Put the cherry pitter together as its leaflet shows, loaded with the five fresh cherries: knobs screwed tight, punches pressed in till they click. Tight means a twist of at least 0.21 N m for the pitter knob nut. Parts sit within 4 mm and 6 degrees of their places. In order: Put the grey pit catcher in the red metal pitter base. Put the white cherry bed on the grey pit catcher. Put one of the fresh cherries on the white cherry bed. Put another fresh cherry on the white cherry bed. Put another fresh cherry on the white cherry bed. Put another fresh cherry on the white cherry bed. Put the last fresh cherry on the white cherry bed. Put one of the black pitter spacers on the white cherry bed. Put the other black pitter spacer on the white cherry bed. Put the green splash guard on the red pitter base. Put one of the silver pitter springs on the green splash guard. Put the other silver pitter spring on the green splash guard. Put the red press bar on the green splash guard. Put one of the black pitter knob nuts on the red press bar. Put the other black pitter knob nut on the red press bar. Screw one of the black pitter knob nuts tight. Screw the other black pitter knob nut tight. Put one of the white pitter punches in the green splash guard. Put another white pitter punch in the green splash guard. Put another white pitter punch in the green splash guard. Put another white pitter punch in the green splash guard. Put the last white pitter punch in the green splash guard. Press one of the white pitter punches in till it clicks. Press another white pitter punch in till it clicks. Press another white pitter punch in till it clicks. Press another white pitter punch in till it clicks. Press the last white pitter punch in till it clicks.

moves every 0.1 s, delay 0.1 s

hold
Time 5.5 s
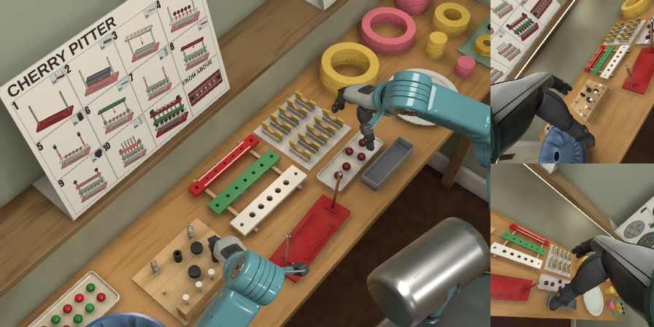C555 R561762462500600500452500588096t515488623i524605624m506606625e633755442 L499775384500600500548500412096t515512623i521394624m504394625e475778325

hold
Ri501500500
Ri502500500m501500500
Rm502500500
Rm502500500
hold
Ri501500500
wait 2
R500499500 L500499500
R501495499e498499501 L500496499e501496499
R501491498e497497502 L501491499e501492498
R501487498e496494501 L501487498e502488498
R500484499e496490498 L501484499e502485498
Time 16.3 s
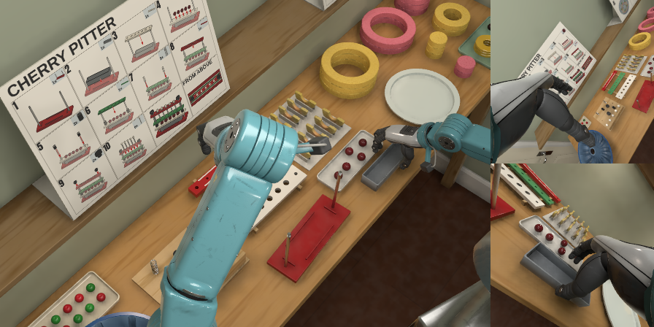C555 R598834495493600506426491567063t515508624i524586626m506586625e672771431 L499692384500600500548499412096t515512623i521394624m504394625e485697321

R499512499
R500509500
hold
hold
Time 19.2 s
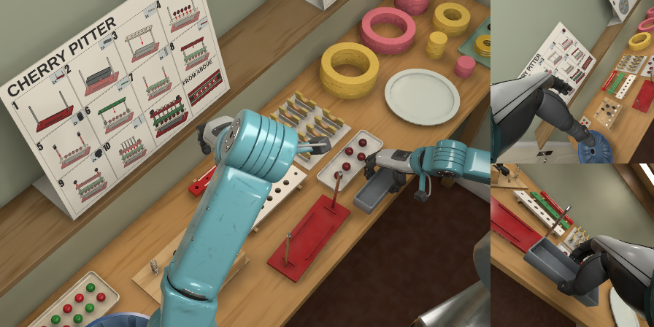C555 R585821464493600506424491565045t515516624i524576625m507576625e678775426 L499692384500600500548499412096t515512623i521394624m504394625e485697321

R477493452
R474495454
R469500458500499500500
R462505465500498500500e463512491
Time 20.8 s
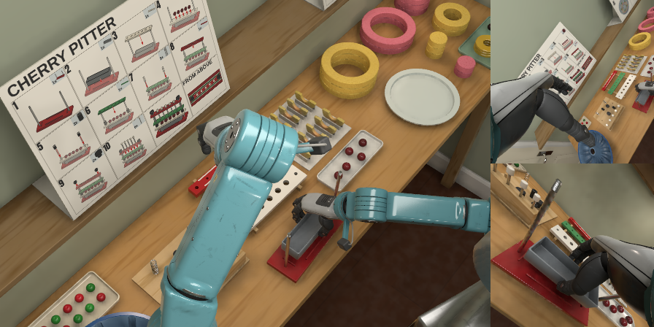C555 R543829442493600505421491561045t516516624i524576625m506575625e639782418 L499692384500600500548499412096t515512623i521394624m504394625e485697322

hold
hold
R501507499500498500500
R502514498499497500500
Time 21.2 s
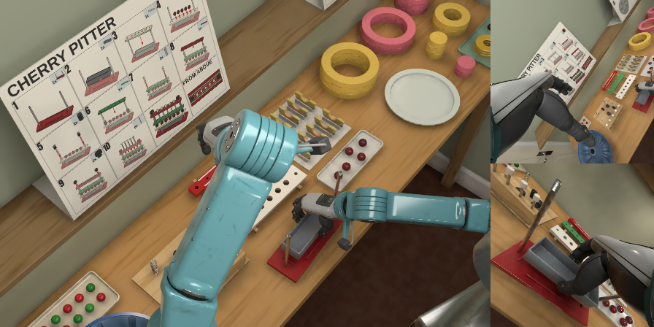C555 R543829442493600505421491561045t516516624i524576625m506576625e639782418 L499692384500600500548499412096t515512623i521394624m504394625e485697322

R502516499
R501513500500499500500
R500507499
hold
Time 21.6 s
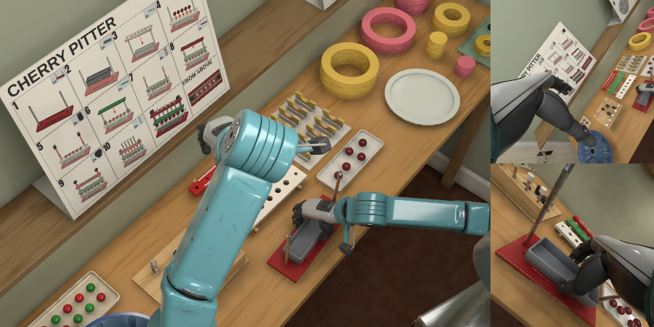C555 R544836442493600505419492558045t516516624i524576625m506576625e639783417 L499692384500600500548499412096t515512623i521394624m504394625e485697322

R500500500
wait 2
Rt500511499i500495500m500495499
R500499500t500501500i500499500m500499500
Rt500499500i500501500m500501500
Rt500499500i500502500m500502500
Rt500499500i500502500m500502500
Rt500498500i500503500m500503500
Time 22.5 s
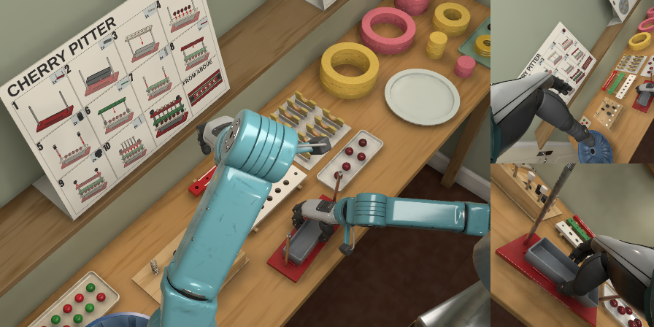C555 R544836442493600505419492558049t516514625i524577625m506577626e639783416 L499692384500600500548499412096t515512623i521394624m504394625e485697322

Rt500492500i500508500m500508500
Rt500494500
hold
hold
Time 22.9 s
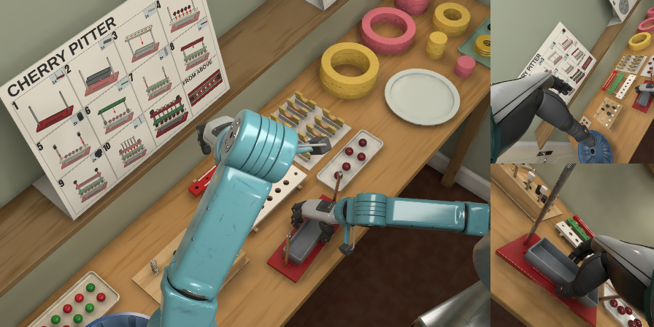C555 R544835442493600505419492558061t516508625i524584626m506584626e639783416 L499692384500600500548499412096t515512623i521394624m504394625e485697322

R500499500
R500498500
R500493500
R500487500
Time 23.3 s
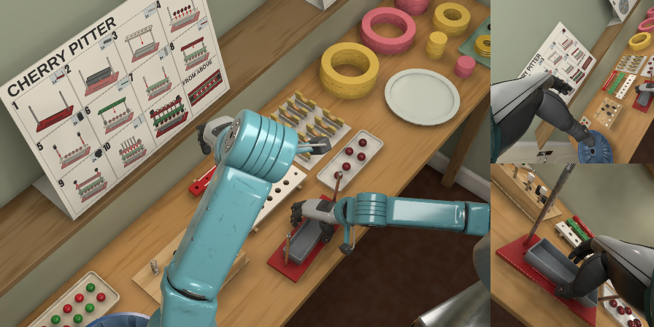C555 R544835441493600505419492558063t516507625i524586626m506586626e639783416 L499692384500600500548499412096t515512623i521394624m504394625e485697322

R500481500
R500477500
R500478500e500492509
R500482500
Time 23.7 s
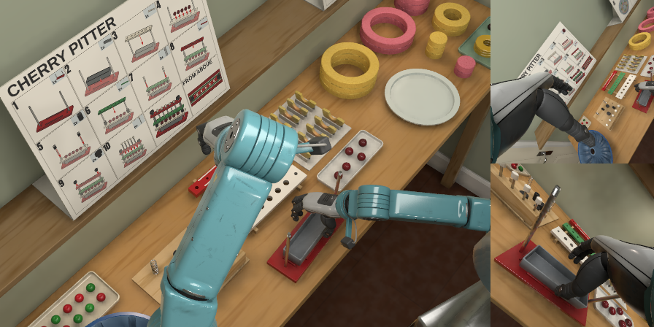C555 R544827441493600505419491558063t516507625i524586626m506586626e640782418 L499692384500600500548499412096t515512623i521394624m504394625e485697322

R500489500
hold
hold
hold
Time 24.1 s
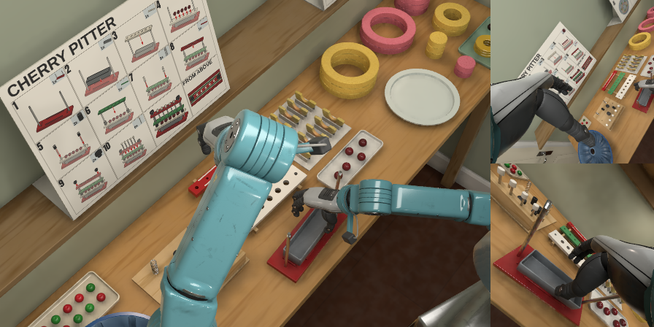C555 R544823441493600505419492558063t516507625i524586626m506586626e640780420 L499692384500600500548499412096t515512623i521394624m504394625e485697321

B503499504
B513498516
B526496533
L498501504500500500500 B539494548
L497502504 B548493559
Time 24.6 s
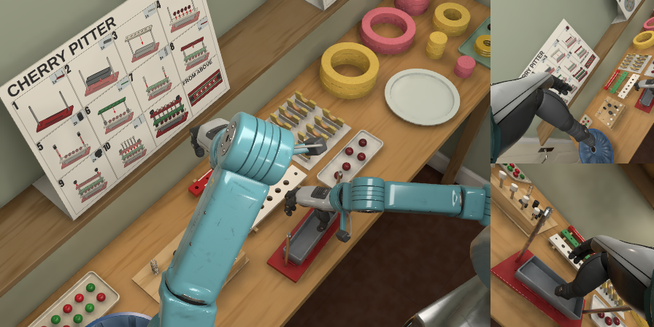C555 R537822443492600505416491554063t516507625i524586626m506586626e634780427 L496691383500600500552500415096t515512623i521394624m504394625e484697320

B553493565
B553493566
B549493562
B541494552
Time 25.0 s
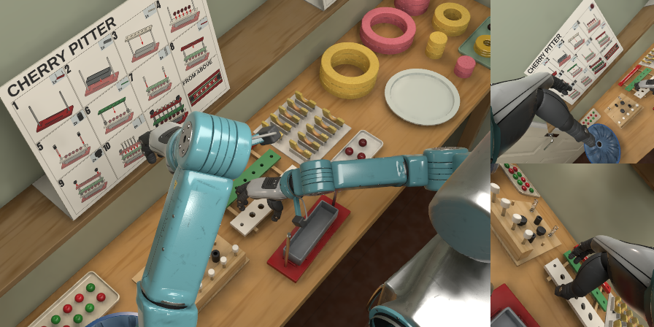C555 R509823448492600503408492538063t516507625i524586626m506586626e607780450 L479692382500600500567500426096t515512623i521394624m504394625e480697317

B530496538
B517497522
hold
R502498499500500500500
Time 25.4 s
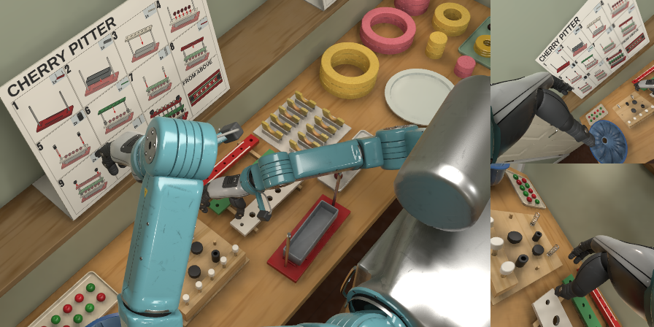C555 R490823448492600502404492526063t516507625i524586626m506586626e588780462 L469692379500600500576500435096t515512623i521394624m504394625e478697314

hold
hold
hold
hold
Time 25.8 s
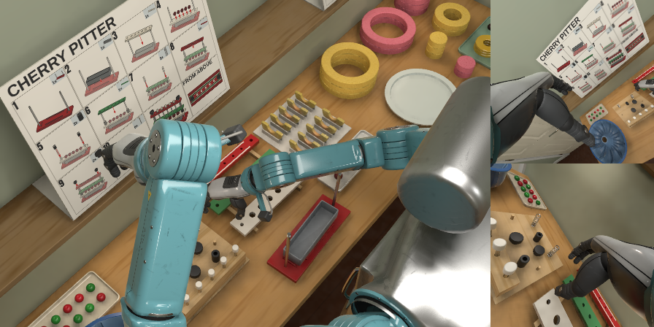C555 R491823447492600502404492526063t516507625i524586626m506586626e588780462 L470692378500600500576500435096t515512623i521394624m504394625e478697314

hold
R509502506500504499500t500501500i500499500
R518504513500508499500
R527506520499512498500
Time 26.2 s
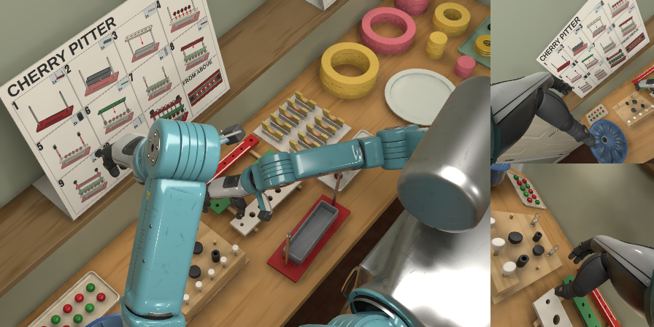C555 R492823448493600502404492528063t516507625i524586626m506586626e589780462 L470692378500600500576500435096t515512623i521394624m504394625e478697314

R533508523499515498500
R537510525499517497500
R537511525499518497500
R533513524499517497500e524505505
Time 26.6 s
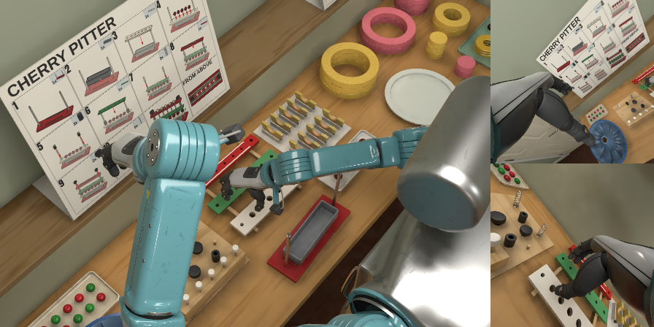C555 R505826457496600502412496547062t516508625i524585626m506586626e600784465 L470692378500600500576500435096t515512623i521394624m504394625e478697314

R529514521499515497500
R521513515499512498500
R513511508499508499500
R505506503500504499500
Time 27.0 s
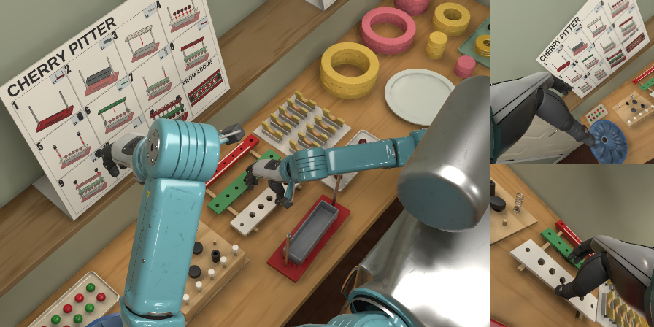C555 R518831466499600500424499565062t516508625i524585626m506586626e609787466 L470692378500600500576500435096t515512623i521394624m504394625e478697314

R502503501
hold
hold
hold
R500508500
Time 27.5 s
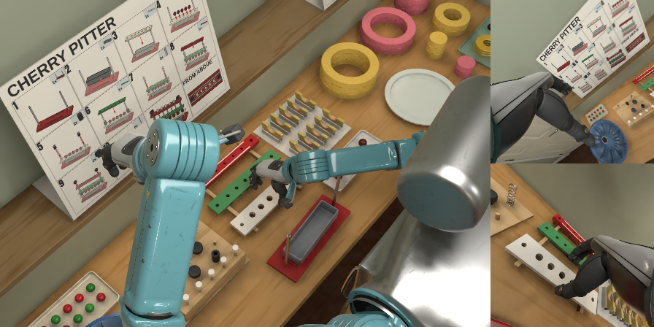C555 R519833467500600500427500568062t516508625i524585626m506586626e609787465 L470692378500600500576500435096t515512623i521394624m504394625e478697314

R500515500
R500516499
R500513500
R500508500
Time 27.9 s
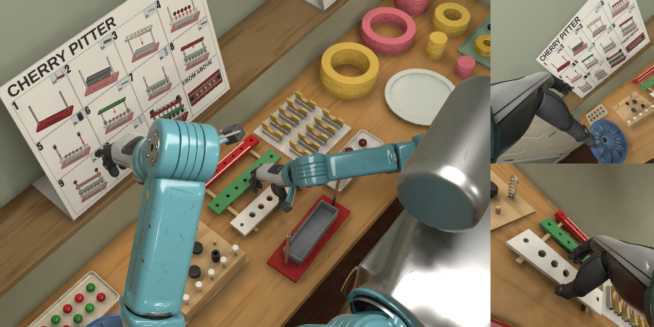C555 R519838467500600500427500568062t516508625i524585626m506586626e610788464 L470692378500600500576500435096t515512623i521394624m504394625e478697314

hold
hold
Rt500502500i500497500m500497500
Rt500504500i500495500m500495500
Rm500495500
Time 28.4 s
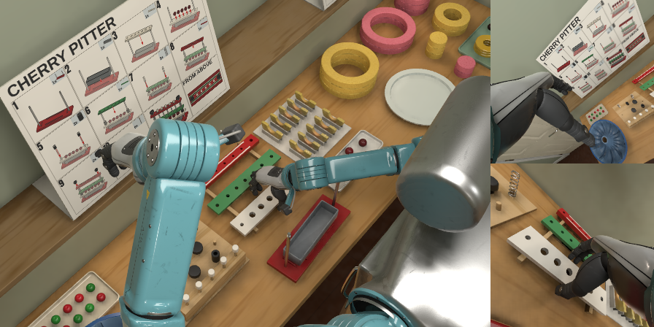C555 R519840467500600500426500568060t516509625i524584626m506585626e610788463 L470692378500600500576500435096t515512623i521394624m504394625e478697314

Rt499504500i500495500m500495500
Rt499504500i500495500m500495500
Ri500495500m500494500
Rt500504500i500495500m500495500
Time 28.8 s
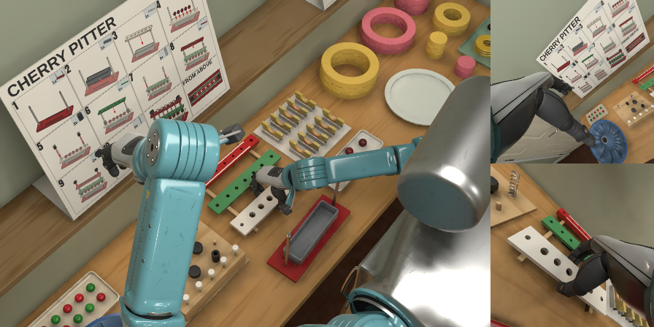C555 R519840467500600500426500568049t515513625i524577626m506578626e610788463 L470692378500600500576500435096t515512623i521394624m504394625e478697314

Rt500499500i500499500m500494500
Rt501509499i499496500m500496499
Rt501520496i499492498m500492497
R501499500t502529494i498487497m500489496
R501489499500499500500t502527494
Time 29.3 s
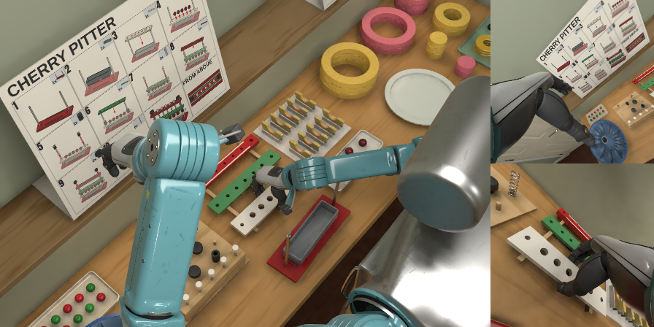C555 R519840467500600500426500568046t515514625i524575626m506575626e610788463 L470692378500600500576500435096t515512623i521394624m504394625e478697314

R501476498t502527494i499485497m499486496
R504463494500499500500
R509455489500498500500e502492512
R514452484500497500500
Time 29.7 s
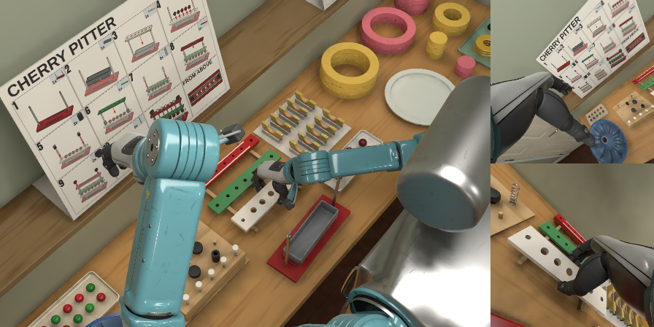C555 R520831466500600500426500567044t515516624i524575625m506575625e610787465 L470692378500600500576500435096t515512623i521394624m504394625e478697314

R517452481500497499500
R520454478500497499500
R522456476
R524462473500498499500
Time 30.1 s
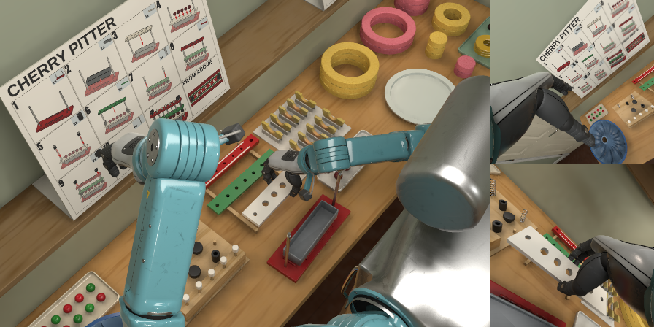C555 R527811458500600500423500564044t515515624i524574625m506575625e611785469 L470692378500600500576500435096t515512623i521394624m504394625e478697314

R524469473500498499500e494499500
R520481478500498499500e496500499
R514491484e498501498
R507497490e499502498
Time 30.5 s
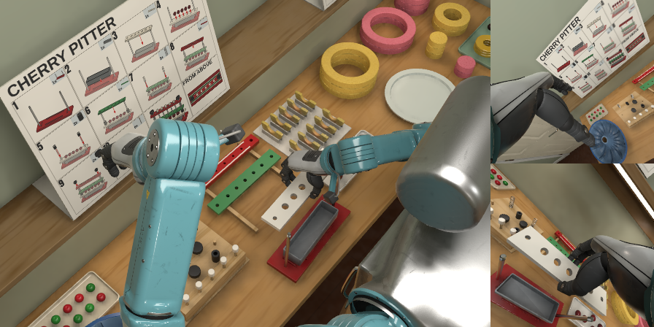C555 R536798448500600501421499561044t515515624i524574625m506575625e610784469 L470692378500600500576500435096t515512623i521394624m504394625e478697314

R503499495e499501499
Re500501500
hold
hold
